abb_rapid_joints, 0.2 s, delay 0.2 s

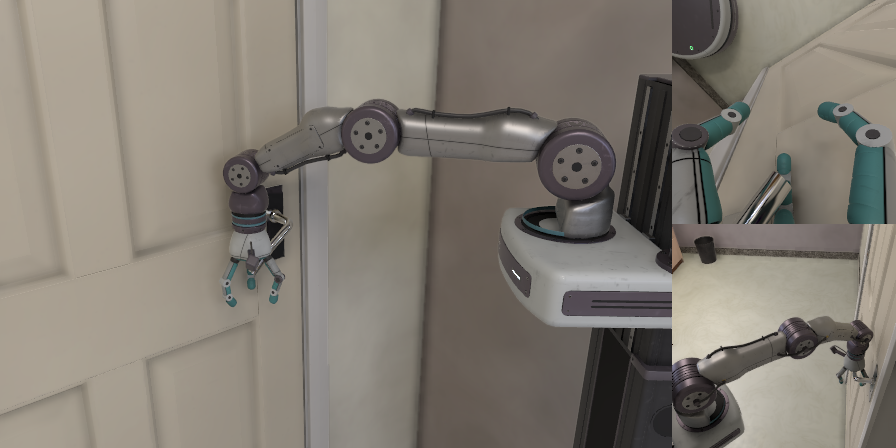R joints 13 79 40 61 6, 560 -109 907, 1 -1 -100, 95 -32 1, 67, tips 0 -40 123, 35 20 123, -35 20 123. Torso joints 735. Camera 377 885 1403, 3 -94 -34, -100 -3 0
MoveAbsJ [12.6,78.6,39.8,61.0,5.8], vmax, fine, tool0;
g_MoveTo 67.4;
Set_thumb [0.0,-40.5,123.1];
Set_index [34.9,20.2,123.1];
Set_middle [-34.9,20.2,123.1];
Set_torso [734.9];

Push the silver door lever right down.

MoveAbsJ [12.8,78.2,42.2,58.7,5.6], vmax, fine, tool0;
g_MoveTo 83.4;
Set_thumb [0.0,-52.5,123.0];
Set_index [44.9,26.2,123.1];
Set_middle [-44.9,26.2,123.1];
